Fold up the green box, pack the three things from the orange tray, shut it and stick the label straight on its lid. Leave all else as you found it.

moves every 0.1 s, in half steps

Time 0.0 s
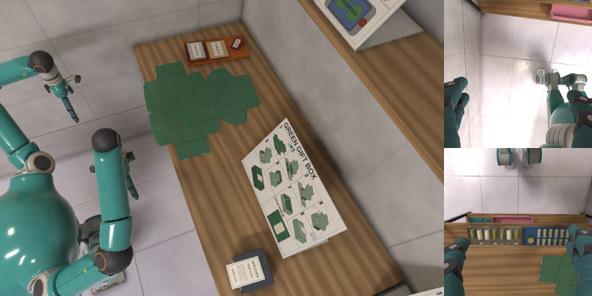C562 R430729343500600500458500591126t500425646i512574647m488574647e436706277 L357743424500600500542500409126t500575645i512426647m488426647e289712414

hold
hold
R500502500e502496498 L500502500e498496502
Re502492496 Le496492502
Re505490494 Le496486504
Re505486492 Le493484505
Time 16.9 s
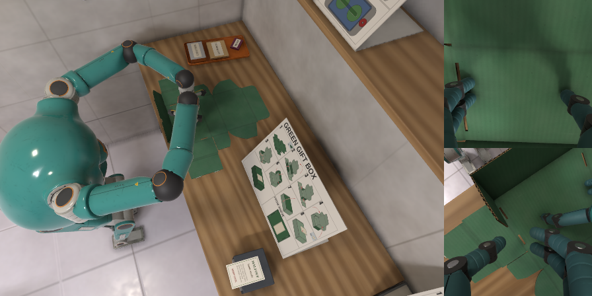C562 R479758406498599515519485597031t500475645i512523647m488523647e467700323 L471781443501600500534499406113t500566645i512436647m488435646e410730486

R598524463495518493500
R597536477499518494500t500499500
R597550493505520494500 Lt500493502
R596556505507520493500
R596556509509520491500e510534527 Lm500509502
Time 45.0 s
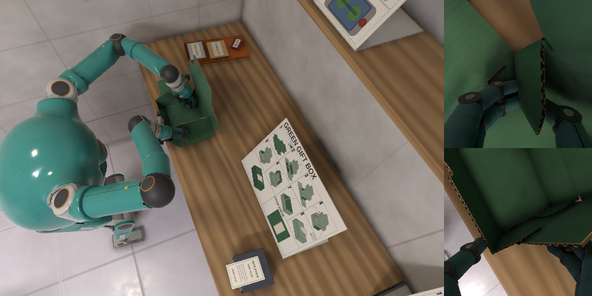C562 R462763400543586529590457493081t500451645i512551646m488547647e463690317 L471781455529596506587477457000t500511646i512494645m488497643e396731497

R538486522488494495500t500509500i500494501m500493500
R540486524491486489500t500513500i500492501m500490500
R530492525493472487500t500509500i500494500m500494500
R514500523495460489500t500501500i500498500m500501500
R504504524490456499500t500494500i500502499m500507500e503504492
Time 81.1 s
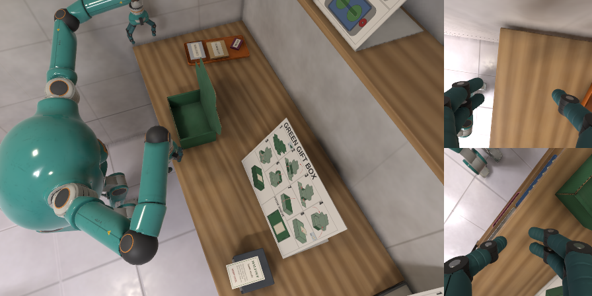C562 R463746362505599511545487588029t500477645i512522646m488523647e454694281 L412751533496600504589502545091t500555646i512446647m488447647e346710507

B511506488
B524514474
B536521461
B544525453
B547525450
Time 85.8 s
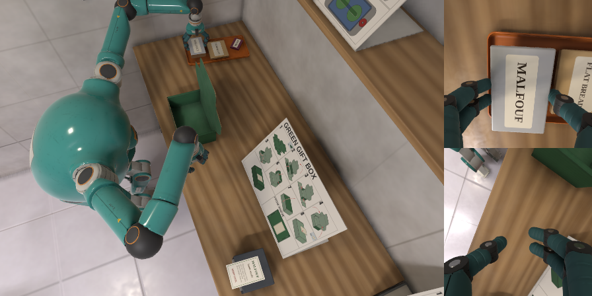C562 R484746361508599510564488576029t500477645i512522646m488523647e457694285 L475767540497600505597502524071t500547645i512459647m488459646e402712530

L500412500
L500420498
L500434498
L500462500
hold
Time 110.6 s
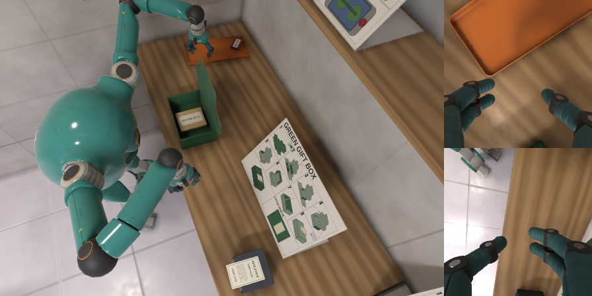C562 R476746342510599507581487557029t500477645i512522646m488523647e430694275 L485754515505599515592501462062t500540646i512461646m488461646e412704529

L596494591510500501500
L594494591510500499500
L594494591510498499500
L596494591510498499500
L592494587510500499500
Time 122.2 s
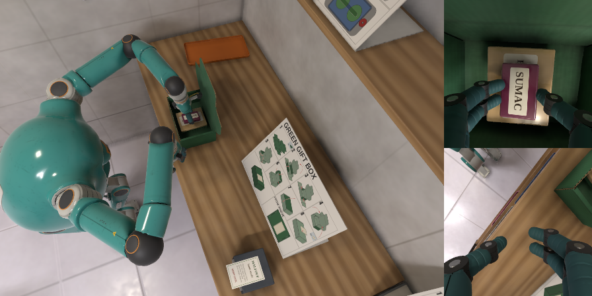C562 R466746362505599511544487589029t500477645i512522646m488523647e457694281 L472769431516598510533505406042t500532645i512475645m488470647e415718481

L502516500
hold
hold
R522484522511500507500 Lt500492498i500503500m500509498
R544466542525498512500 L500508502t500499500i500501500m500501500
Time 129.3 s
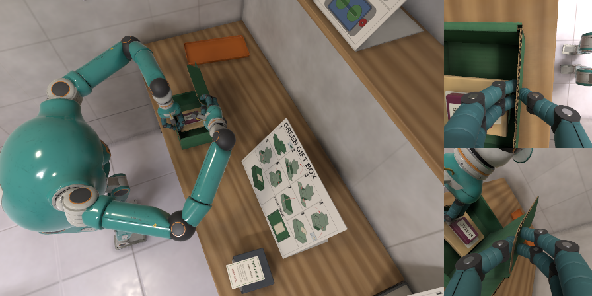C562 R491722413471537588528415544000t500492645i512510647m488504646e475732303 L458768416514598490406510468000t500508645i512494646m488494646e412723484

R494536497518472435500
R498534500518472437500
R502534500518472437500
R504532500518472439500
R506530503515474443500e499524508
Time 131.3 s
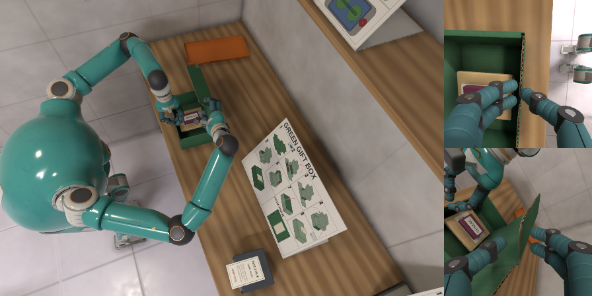C562 R494722406470538588538420547030t500476645i512524647m488524646e475732299 L457756418514598490406510468007t500513645i512489646m488490646e412718484

R522490454487516531500e491480469 L467450591498500502500t500512500
R519494474473524528500m500499500e492456479 L457456613496500504500
R515498491460530522500 L457458613
R514500497452534520500 L457458613498500502500e409484548
R516502500450536519500 L463454611498500504500e412480538
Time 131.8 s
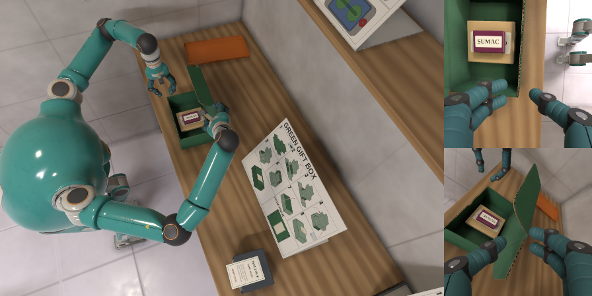C562 R499721401482559579567449554029t500476645i512523647m488523646e473720297 L446744448513598487406508468028t500523645i512478646m488478646e388714500

R516502501450536519500 L492446604495500506500
R516502500450534519500 L525438597495500506500
R518500500450534519500 L550434587495502506500e526472482
R518504502450536519500 L567434579495502508500e539450468
R516504503454534518500 L579444560497500506500e555438453
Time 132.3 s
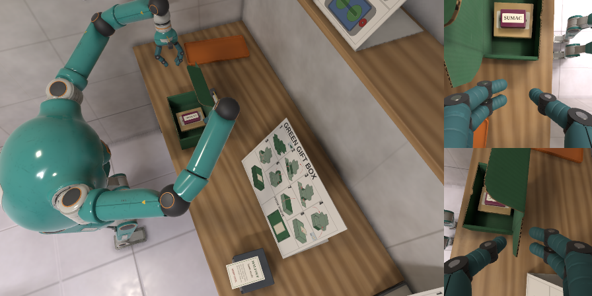C562 R504723400490587548590487542029t500476645i512523647m488523646e472704314 L456727472508598480405501469029t500523645i512478646m488478646e386707498

R514504501456530516500 L587456540502500504500e568440438
R510502501469522511500 L595474515e577450427
L599492491508498501500e588468416
L590500480
L554502485
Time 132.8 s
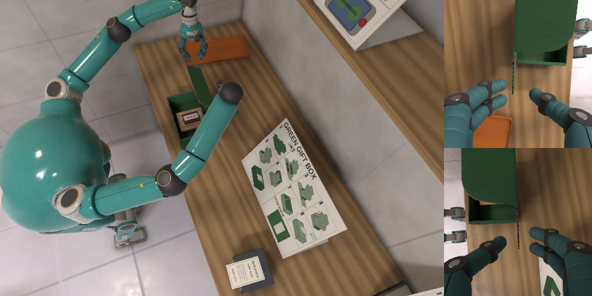C562 R506723400489594533595500532029t500476645i512523647m488523646e470698327 L480722474505598482405499468029t500523645i512478646m488478646e408696479

L516502496504500498500
L502500500
hold
hold
hold
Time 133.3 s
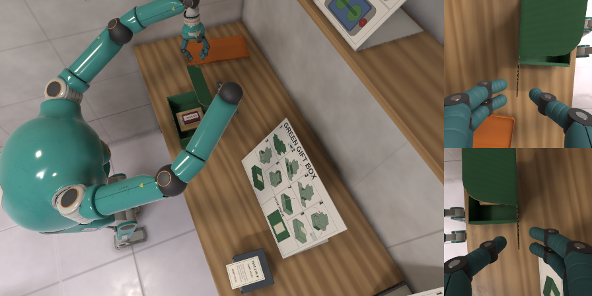C562 R506723400489594533595500532029t500476645i512523647m488523646e470698327 L480722474506598483405500468029t500523645i512478646m488478646e409696477

hold
L500502500
hold
hold
R500522502480500494500t500501500i500499500m500499500 L500524500t500499500i500501500
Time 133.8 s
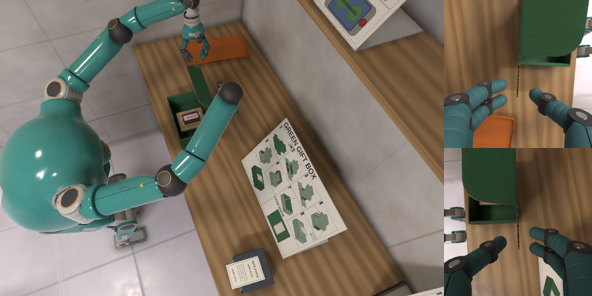C562 R506724400490594532595500532029t500476645i512523647m488523646e470698327 L480723473506598484405501468029t500523645i512478646m488478646e409696477

R498544502465500489500t500503499i500497499m500498499 L498548500t500498500i500502500m500501500
R496550504475500492500t500510497i500492498m500493498 L498554502t500491497i500507498m500506498
R498546502t500504500i500495500m500496500 L498546500t500496500i500504500m500504500
R500538496t500502501i500496500 L500534496t500497501i500504501m500503501
R500526498t500501502i500497501m500498501 L500524498t500499502i500502501m500502501
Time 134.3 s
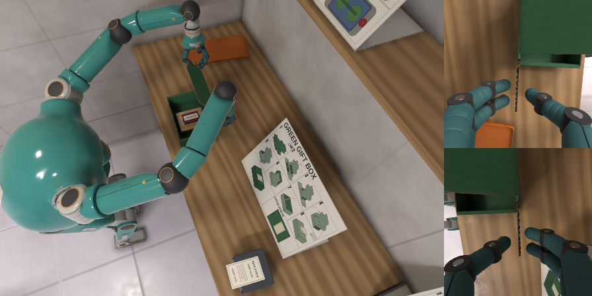C562 R505736400495598517595500532019t500482645i512517646m488518646e470701330 L480735473506598484405500468019t500518645i512483646m488482646e406702483

R500514500t500503501i500496501m500497501 L500514502t500497501i500504501m500503501
Rt500504500i500496500m500496500 L500510502t500495500i500505500m500505500
R500502500t500505500i500495500m500496500 Lt500495500i500505500
Rt500505500i500494500m500495500 Lt500495500i500506500m500505500
Rt500505500i500495500m500496500 Lt500495500i500505500m500505500
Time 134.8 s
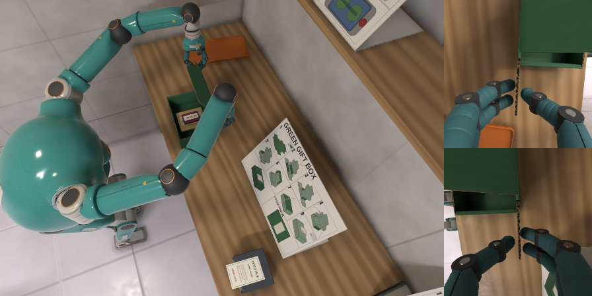C562 R505737400494598517595500532006t500488645i512510647m488513647e471702329 L480737473506598484405500468006t500512646i512489647m488487647e406703484

Rt500505500i500495500m500495500 Lt500495500i500505500m500505500
Rt500505500i500494500m500495500 Lt500495500i500506500m500505500
R500500500498500500500t500503500i500499499m500495500 Lt500500499i500501500m500505500
Rt500499500m500495500 Lt500501500m500505500
Rt500506497i500493497m500497498 Lt500491496i500508496m500506497
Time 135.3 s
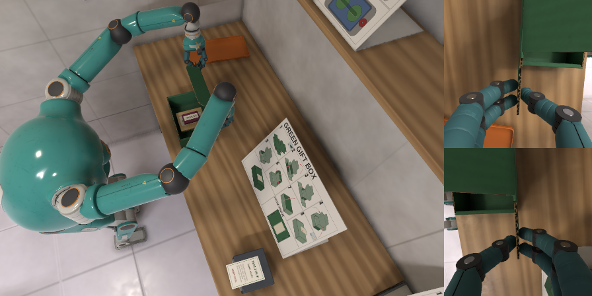C562 R505737400495599516595500532001t500490646i512508647m488508647e471702330 L480737473506598484405500468001t500511646i512492647m488493647e406703484

Rt500514493i500487495m500492496 Lt500482492i500514494m500510495
Rt500522489i500483493m500487493 Lt500476487i500517491m500513492
R498500500500504502500t500522488i500482492m500486493 L498500500500496502500t500478488m500514493
R492500499500518504500 L492498497500482504500i500517492
R484500497500534504500m500485493 L486498495498466504500m500515493
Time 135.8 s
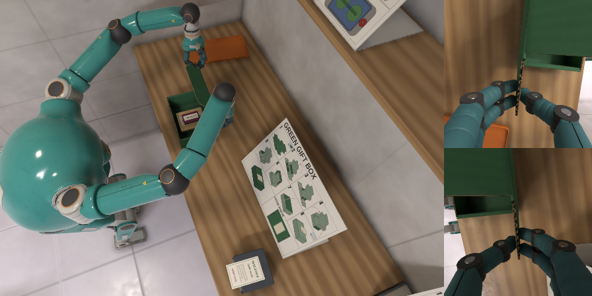C562 R504737400494598517597502523000t500493645i512507647m488507646e471702329 L479737473505599484409498459000t500507645i512494646m488493646e406703484

R478500498500550504500e497484472 L481498490498450502500
R472500499502560504500e497484468 L475498484498440500500
R468498503506564501500e498488462 L476498478494436495500
R467498507510564499500e496486461 L478500474493438491500
R467500513512562499500e495488467 L483498470491440491500
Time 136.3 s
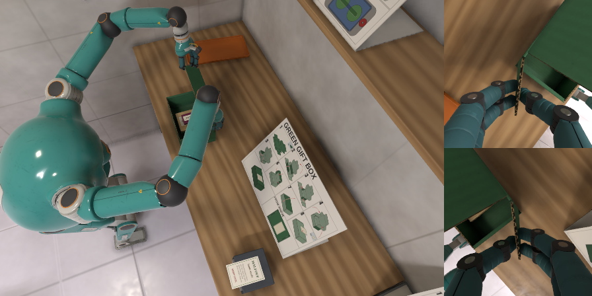C562 R497737400505598522594503466000t500493645i512506647m488508646e470698320 L473737469517598486445498417000t500507645i512493647m488492646e395702492

R468500517514558499500e494490473 L485498466487442489500
R470500521518554500500 L489500463485446489500
R473500526520548500500 L493500463483454488500
R477500526518538500500 L497500464485462489500t500481489i500520490e475494510
R481502526514530497500t500520489i500480490m500488494 L501500466489470489500e479492506
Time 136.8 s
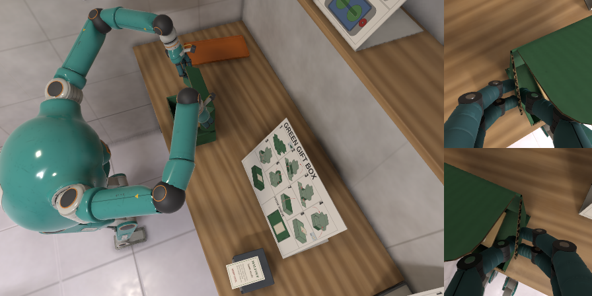C562 R490737405518594531570510429000t500493645i512509648m488505645e469696314 L471737460533594486487490401000t500507645i512489648m488495645e386701496

R483502527513522495500 L501502468493480487500i500523488m500511494
R482506522511512493500i500477489m500489495 L497504472497488488500
R475512510509504491500i500478490m500490496 L486510477497496488500i500523489m500510495
R468518501507500487500 L476518478499502486500
R464526497508498483500 L470524479504502482500
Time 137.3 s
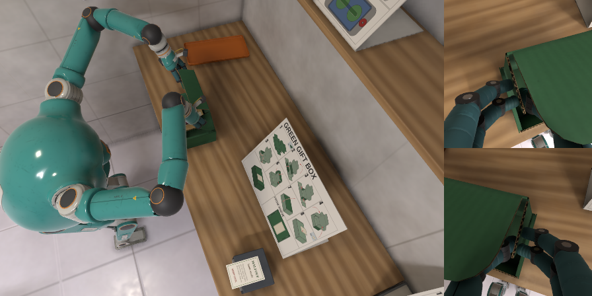C562 R484740406530589535562510422000t500492645i512511648m488504645e468695312 L467740456545589490497490401000t500507645i512487647m488495645e379701499

R462532496508498481500 L468530479506502480500
R466534497506498482500 L472534479506504482500
R470534499503498484500e498498498 L476534482505504484500
R474536500503498484500e500500502 L477536486505504484500
R476540498501496484500e512522505 L479538488505504486500
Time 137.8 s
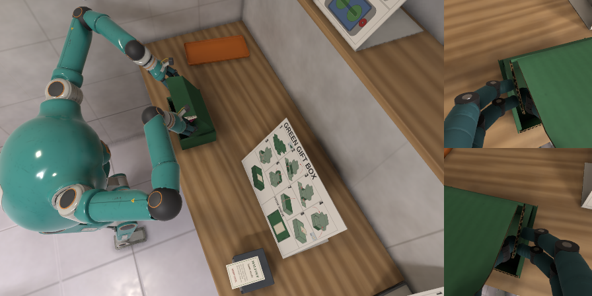C562 R476748404546580539561503421000t500492646i512510647m488504645e467694309 L459747454561580497498498400000t500507645i512488646m488495645e368704503

R480540496501496486500e535580511 L483538490505504488500
R486538497503498488500e547628516 L487538493505502490500
R490536495503498488500e536622519 L488536495505502490500
R494530497501498490500e521592516 L490532495505502492500t500487493i500515495m500506497e492506503
R498518502e509550511 Lt500497499i500503500m500502500
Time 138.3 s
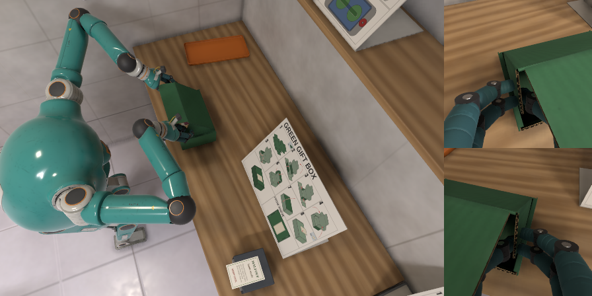C562 R473755402555573541561498421000t500492646i512509646m488505645e476719312 L455754453569572502500503400000t500507645i512489646m488494645e363707505

Re504518502 Lt500501500i500499500m500499500
Lt500502500i500497500m500498500
Lt500503500i500497500m500497500
Lt500507500i500496500m500495500
Lt500509500i500495500m500493500
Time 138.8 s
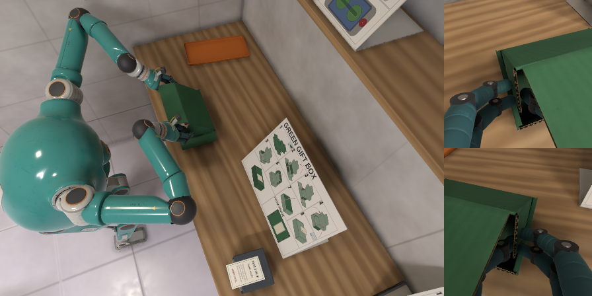C562 R473755402556572541561498421000t500492646i512509646m488505645e476721312 L455755453569573500498502400009t500513646i512484647m488489646e362707505

Rt500522487m500491495 Lt500509500i500495500m500493501
Li500498500m500496501
Lt500504499i500502500
Lt500503499i500502500m500498500
L502502502504502500500
L496502500506506503500t500502500i500499500m500497500
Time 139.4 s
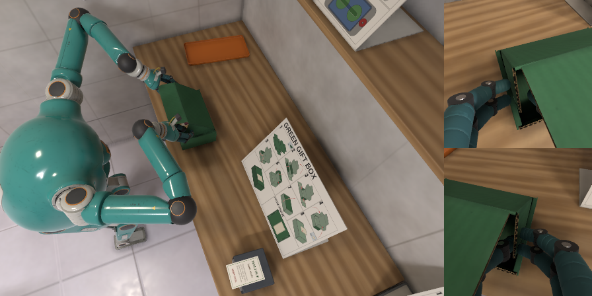C562 R473755402556572541561498421000t500492646i512509646m488505645e476721312 L455755452569573500497502400022t500522645i512482647m488483647e362707505

L482502498512514505500m500498500
L468502499517522508500t500500501i500498500m500497500
L461502504519526510500t500499501m500498500
L462498517517530516500t500505500i500492500m500492500
L472486544514534523500t500514500i500484500m500485500
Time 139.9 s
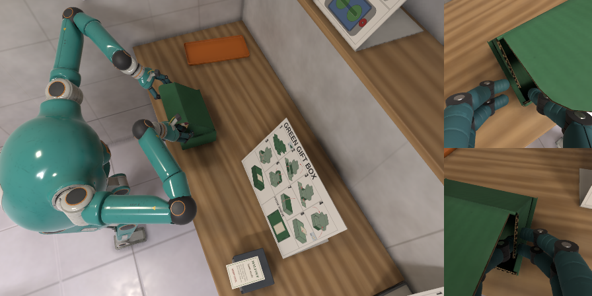C562 R473755402556572541561498421000t500492646i512509646m488505645e476721312 L446755453562579497476515404026t500523646i512480647m488479647e355707505

L480476564511536531500t500522500i500477500m500478500
L493462558509542537500t500522500i500478500m500478500
L511446531508552539500
L528436505508560539500
L538430483506560539500e625464470
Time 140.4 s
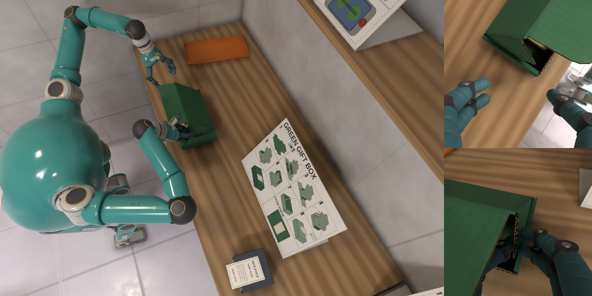C562 R473755402556572541561498421000t500492646i512509646m488505645e476721313 L446743464529594483433507426077t500548646i512454647m488454647e363704504

L541434466507558537500m500498500e633460454
L545446452509556531500i500499500e630464440
L542472436510542521500e610474438
L540498417511526509500e586482444
L539514407512518499500e569488448
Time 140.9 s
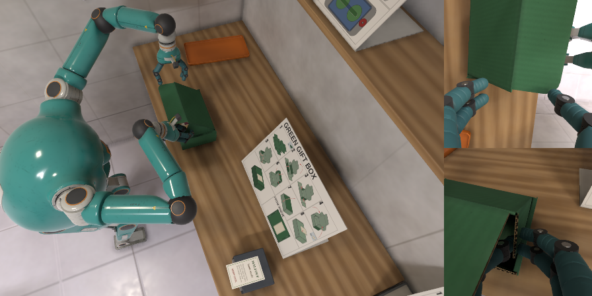C562 R473755402556572541561498421000t500492646i512509646m488505645e476721313 L456732449498599485408492461079t500549645i512453647m488453647e394695490

L537520405510516497500e565490446
L527516430506510499500
L513508471
Rt500523486m500492496
Lt500499500
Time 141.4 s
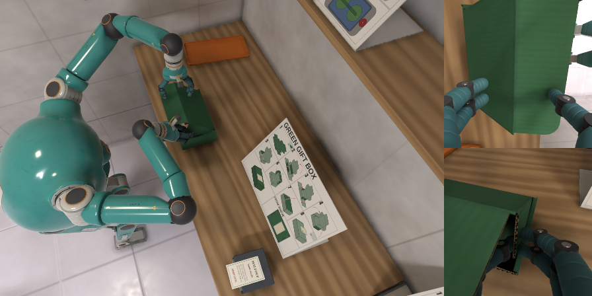C562 R473755402556572541561498421000t500492646i512509646m488505645e476721313 L462735434497599490405494469080t500550645i512453647m488452647e404694481

Rt500522487i500481493
Rt500511494i500491497m500496498 L500504500
R504502500498496504500t500499500i500499500m500501500 L500504500500496498500t500498501
R504502500498494504500t500498500i500501500m500502500 L500504500
R500502500496494502500t500500499i500499500m500500499
R490500495492490499500t500500499i500501500m500501500 L502510502
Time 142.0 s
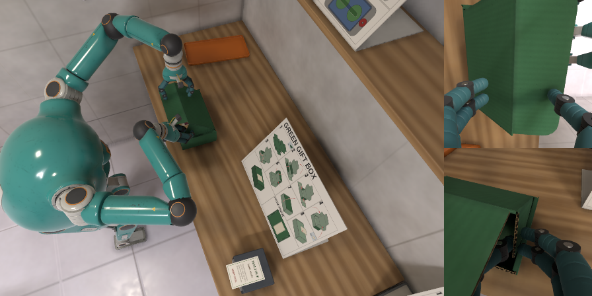C562 R473756402555572542563497423002t500489646i512511647m488506645e476721311 L462735434497599490405494468079t500549646i512453647m488452647e404694481

R477500488486482499500 L506520505t500499500
R470500479480476498500t500490500i500509499m500511501 L506524505
R471500471478472498500m500509501 L506524505
R497494449481472512500t500490499i500509499m500510501 L504520502
R534482421485474533500t500488499i500513500m500515501 L502516500500500502500
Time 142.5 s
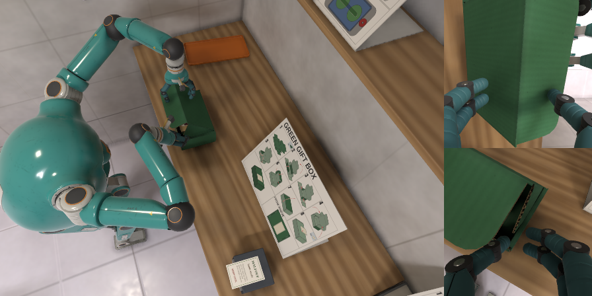C562 R468755394544580540579486440020t500480646i512519646m488515646e474718304 L463740434498599490406495467079t500548646i512453647m488452647e405696482

R573478432492486545500t500489500m500515501 L500516500500500504500
R603480477500506548500 L498518500
R615488517502520546500m500506500 L500520502
R609496532500522542500t500499500e521510558 L500522504t500500499
R600500548499524536500e522504582 L500524502500500496500
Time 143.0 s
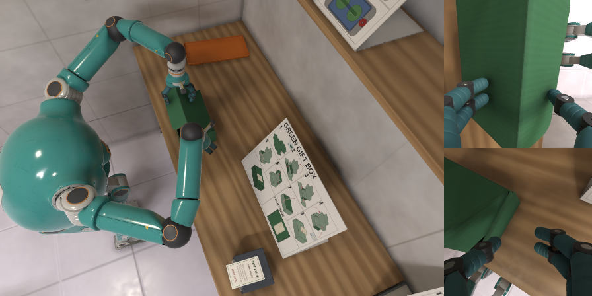C562 R493752389508592538575519437043t500469646i512530646m488529647e473720297 L463745434496599490406493467078t500548646i512453647m488452647e405699483

R585506574497526530500e522500613 L502520500503500490500
R565516595496526526500 L506518503503498488500
R549520597496526522500 L508516503503498490500
R538522592497524516500 L510516503503500492500
R511528597497516506500 L510514503503500492500t500499501
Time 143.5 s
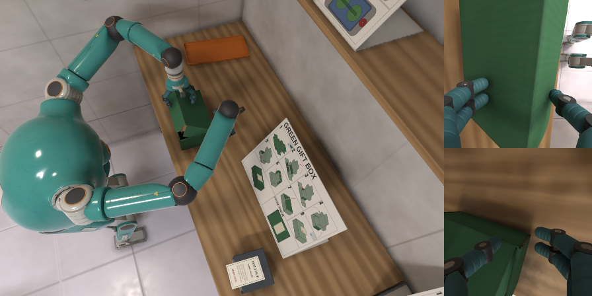C562 R509756412493594535552533421044t500469646i512530646m488530647e475720330 L464750435504600493406501467080t500550645i512453647m488452647e404700485

R480538605 L512516503501500492500t500498501m500501500
R464544607501502492500 L512516503501500494500
R458544603503502490500 L512516505503500494500
R464536561e489512531 L508518503503500492500t500496501e494498503
R472530517 L502520500503500488500
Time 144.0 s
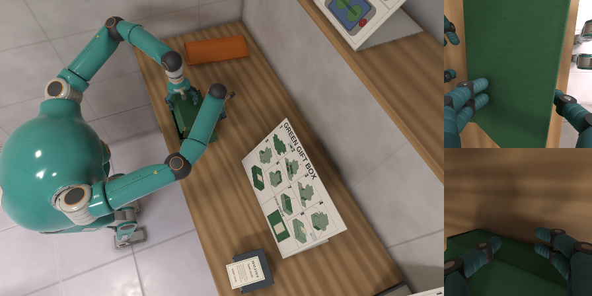C562 R500766437497594535551532420044t500469646i512530646m488530647e470724350 L467754436509599494406507467081t500551645i512453647m488453647e403701485

R482520494 L496518498505498486500t500495501
R489516493 L492520497505498484500
L490518497506500482500t500495500m500499500
R498502500 L488518495503500486500t500498500i500497500m500497500
L488510495500500502500i500497500
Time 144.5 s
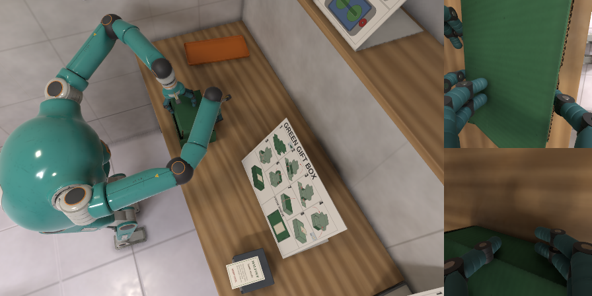C562 R497770436498593536550532420044t500469646i512530646m488530647e472726347 L464758435523597499408521467082t500549646i512451647m488449646e399701489

L488504495494500518500t500502500i500496500m500498500
L488502495490500525500t500502500i500497500m500499500
L488506497489502529500t500504500i500498500m500500501
L490510497492502525500t500505500
L492512497494500522500m500505501
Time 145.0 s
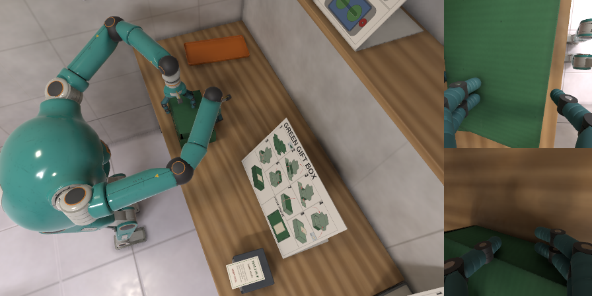C562 R497770436498593536550532420044t500469646i512530646m488530647e472726347 L461758434505600492406502467094t500553646i512444646m488440646e402702487

L496514498494500518500i500502500
L496516500m500509502
L496516500497500506500m500510502
L496516500m500511502
L498514498m500511502
